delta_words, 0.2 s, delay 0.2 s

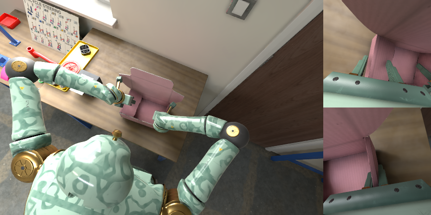R 105 839 283, 16 88 44, 95 -1 -32, 8. L -102 794 349, 27 92 28, 93 -17 -33, 53. Base. Camera 1641, 9 93 37, 99 -10 0

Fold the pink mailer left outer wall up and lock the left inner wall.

R right 1 down 3 away 2 tipaway 1 tipright 1 close 8 L right 1 down 25 away 1 tipaway 11 ccw 1 tipleft 5 close 3 B500500500
